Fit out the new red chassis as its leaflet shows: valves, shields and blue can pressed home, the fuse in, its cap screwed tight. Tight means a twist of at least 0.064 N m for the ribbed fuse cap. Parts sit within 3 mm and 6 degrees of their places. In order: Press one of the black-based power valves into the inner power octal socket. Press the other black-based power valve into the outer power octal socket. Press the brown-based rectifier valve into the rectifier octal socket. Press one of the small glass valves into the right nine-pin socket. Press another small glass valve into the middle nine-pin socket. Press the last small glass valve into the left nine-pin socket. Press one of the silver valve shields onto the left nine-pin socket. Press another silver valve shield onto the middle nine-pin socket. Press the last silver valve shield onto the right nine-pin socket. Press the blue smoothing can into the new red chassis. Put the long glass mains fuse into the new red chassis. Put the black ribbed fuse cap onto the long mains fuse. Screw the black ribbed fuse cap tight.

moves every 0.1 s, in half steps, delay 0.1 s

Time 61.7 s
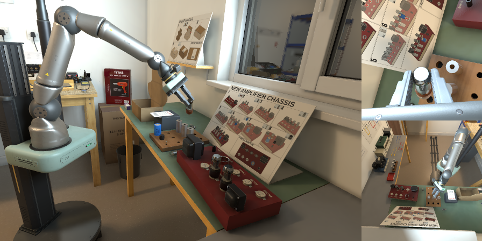C519 R515553470569572492446543428027e390476465

R554558494447480496500
R544562493448482498500
R530562496456486500500
R519556496468490500500
R509542495481494499500
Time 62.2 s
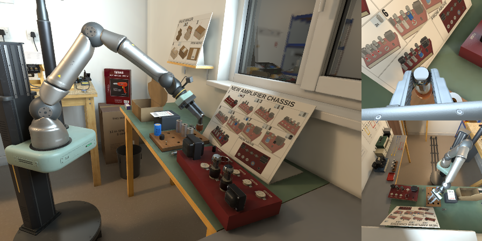C519 R528569469573563473460506408027e405487482

R502526496491498501500
R499510498
hold
hold
R501504497
R501508497
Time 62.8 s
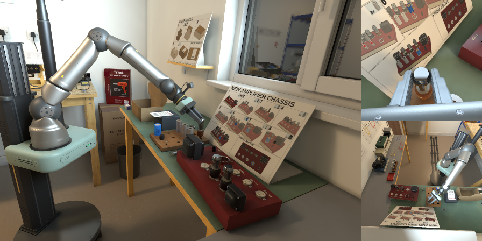C519 R529574469573561470462500408027e408491490

R502510499
R500512500
R500512500
R500508500
hold
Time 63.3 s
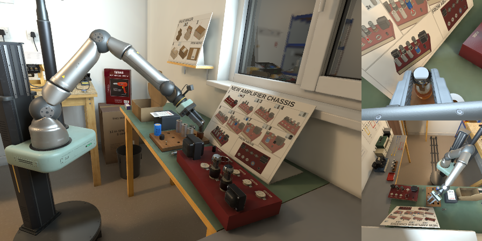C519 R529577469573561470462500408027e409493492

hold
R500500500
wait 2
R500502500
R500506500
R500508500
R500506500
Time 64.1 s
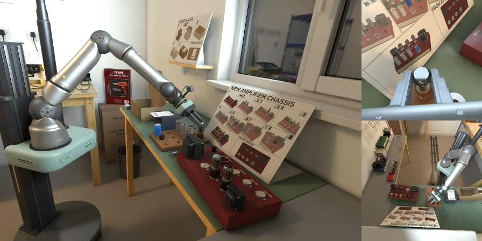C519 R529578469573561470462500408027e410493493

hold
hold
hold
R500502500498500501515
hold
hold
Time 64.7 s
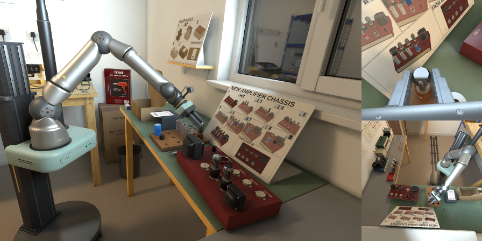C519 R529579469573561470462500408042e410494493

hold
R500500500501498502500
R500502500502494503500
R500508500503486510500
R501514502505478516500
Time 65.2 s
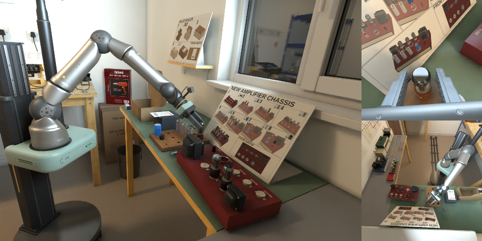C519 R529579469572563473465499406042e410493491

R503512498506474518500
R501512502507472519500e520490391
R501514502506472522500
R501514502502468524500
R501514502501468522500
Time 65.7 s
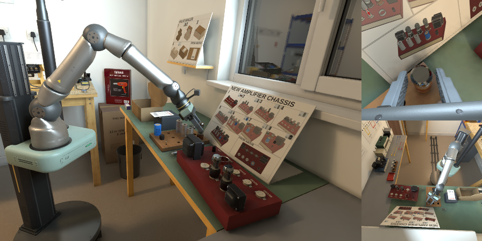C519 R529583469563577493490499401042e416490464

R499514503500470521500
R499514503501474518500
R499508503501482513500
R499504503500490507500
hold
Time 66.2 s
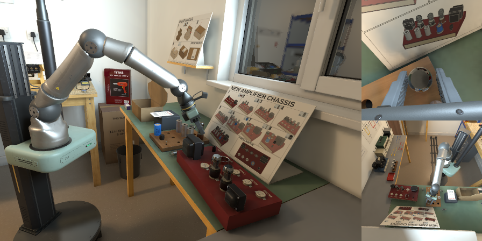C519 R529586470550586506512500401042e421496444

hold
hold
R500502500
hold
hold
R500500500500500500460
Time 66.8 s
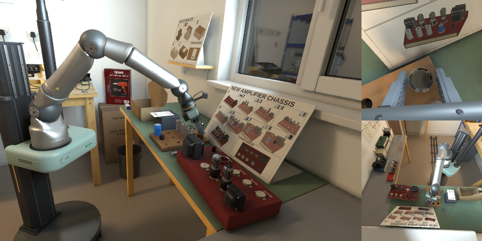C519 R529586469550587506513500401042e421496444

R500500500501500502460
R500500500501502502473
hold
hold
hold
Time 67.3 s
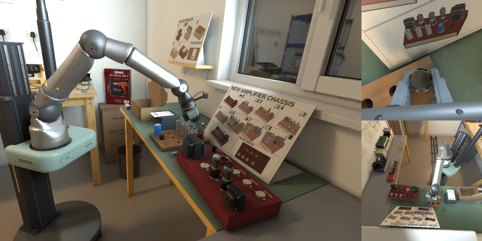C519 R529586470549587506512500401027e422497444

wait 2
R500494500
R499486498
R499470498
R500458496500502500500
R499438491500506500500
R500424484500512500500
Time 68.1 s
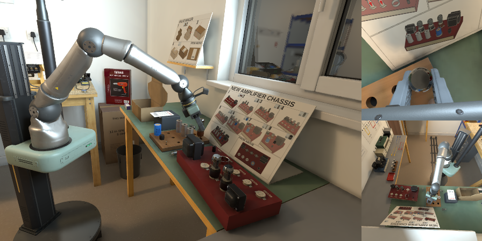C519 R529580469549587506512500401027e420495443

R499412475499516503500
R500408468499518503500
R499406459500518500500
R497410448500520500500
R499416438500520500500
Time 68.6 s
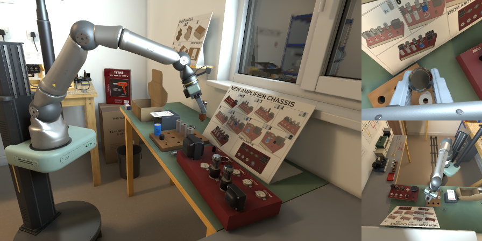C519 R529556461549587499497500400027e413489445

R499424431498520501500
R498436422498520501500
R498450418500522500500
R498466409500522500500e500506477
R498480402499522498500
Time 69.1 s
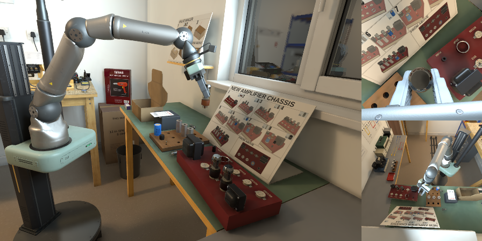C519 R528537441547588489477500403027e410488443

R499500399499522498500
R497518404499518498500
R497538407499512498500
R497554416499506498500
R498566429
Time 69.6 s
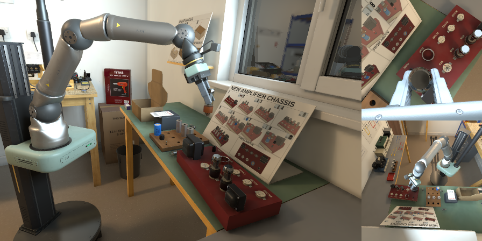C519 R527539414545587481461500408027e411490436

R498578441500502500500
R499586450
R499590459
R499586470
R499574482
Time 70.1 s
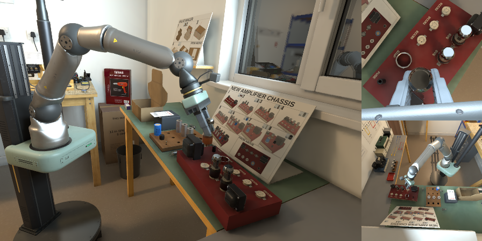C519 R527563397545587480459500409027e414495427

R500550493e507512484
R499526498e503508489
R499510498e501504497
hold
hold
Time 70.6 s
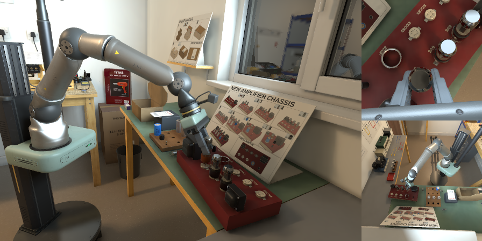C519 R527573396545587480459500409027e415497425

hold
R501502502
R501506502500498500500
R500510500
R499512498
R498512501
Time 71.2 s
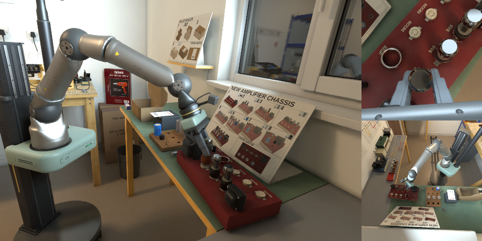C519 R527575396545587480460500408027e415498424

R500510500
hold
hold
hold
R500504500
R500510500
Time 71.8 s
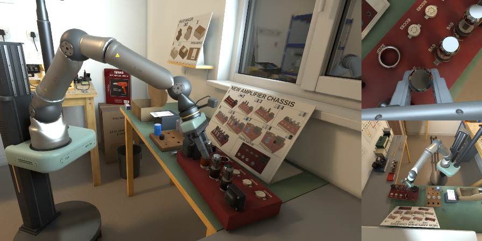C519 R527576396545587480460500408027e415498424

R500516500
R500518500
R500526500
R500534500
R500538500
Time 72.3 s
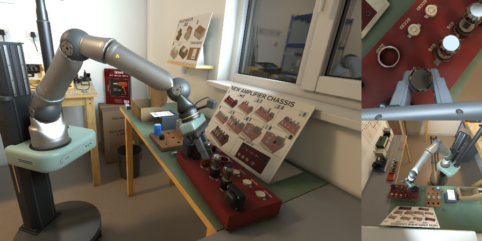C519 R527577396547586479460500408027e416498425

hold
R500534500
R500530500
R500520500
R501510502
R501502502
R501496502
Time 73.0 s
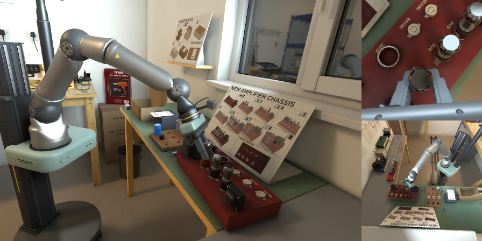C519 R527578396546586480460500408027e415498425

hold
hold
R500494500501500502515
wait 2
R500504500
R498498501
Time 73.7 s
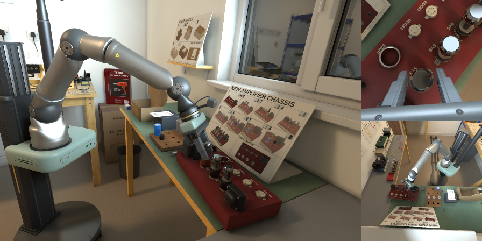C519 R527577396546587480460500408042e415498425

R495490503
R487478505499500503500
R478468510499496505500
R470460515495492512500
R464456521491488519500
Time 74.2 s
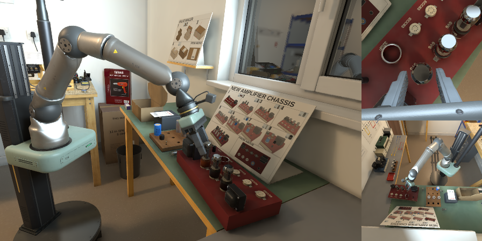C519 R524572397544587480461499408042e413495426

R457454534488482528500
R450454545487476533500
R451462554487474538500
R453474562488472539500
R458488566491472540500
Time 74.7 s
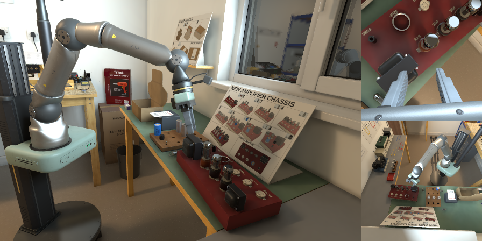C519 R512560408524594477481481404042e409490432

R463502571494472541500
R472520572496472541500
R479536568498472540500
R489552560501472541500
R497566555502470543500e570562508
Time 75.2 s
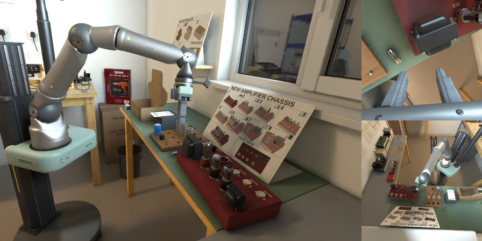C519 R503562426494596474517475405042e416493439

R504578546504472542500
R511584535507474540500
R513582522509476534496
R512574512507482528500
R507554505505488520493
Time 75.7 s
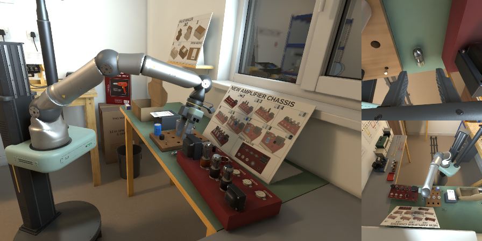C519 R504583438465590473548493413040e436514442

R503536501503492510500
R499516498502496503500
R499506498
hold
hold
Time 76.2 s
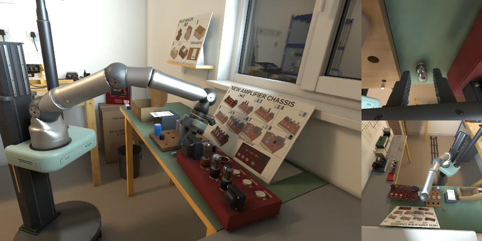C519 R505592438458587473554501416033e442524443

hold
R500504500
R496506498
R491512496
R490518494
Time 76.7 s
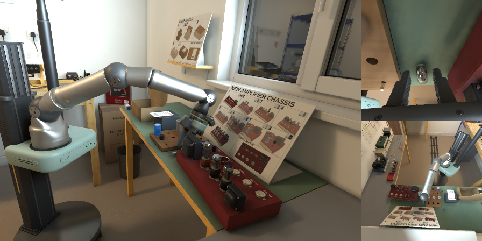C519 R504593438458587473554500416033e441523443

R490522494
R490520494
R494514497
R496508498
R499504498
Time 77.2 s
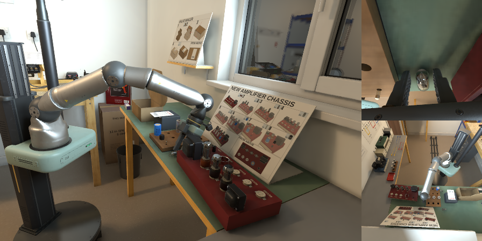C519 R502598437458587473554500416033e440522441

hold
R500500500500498500493
hold
R500500500
R500500500500500500493
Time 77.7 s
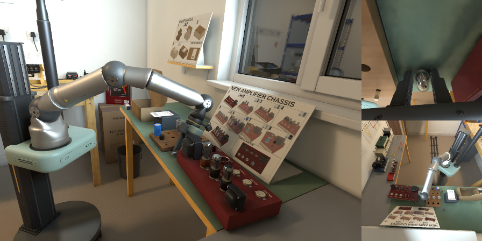C519 R502598436458587473555500417026e440522441

hold
R500500500500502500493
hold
R500500500500500500493
R500500500500498500504
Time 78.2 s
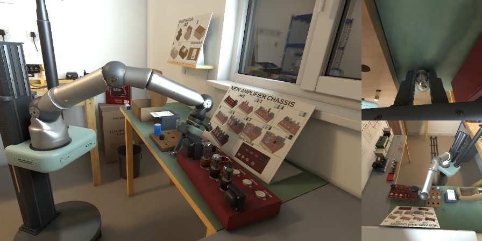C519 R502598436458587473554500416020e440522441

hold
hold
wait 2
R500494500
R500488500
R494476501502500496500
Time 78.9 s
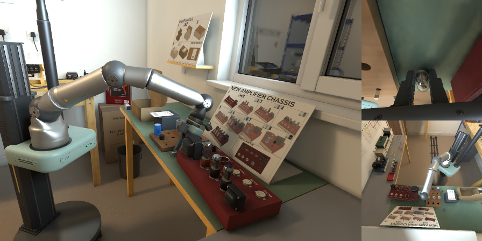C519 R502597436458587473555500417020e440521441

R486466504508500493500
R475460508516498488500
R464458514525496483500
R454448516532496475500e411410450
R447444520536496470500e395408450
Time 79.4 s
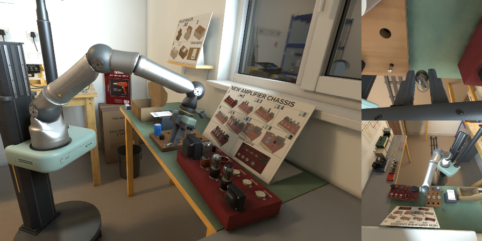C519 R495587439469594485557506418020e430508436

R447444524537494469500
R453448527536494470500
R458452527536494470500
R464456530536494467500
R477466532535494465500
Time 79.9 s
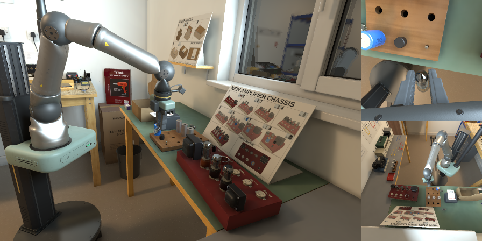C519 R482573446499599517565514425020e400486427

R491478533534494464500
R509494532533494465500
R527506526532494463500
R545520522532494463500
R556528516531496461500
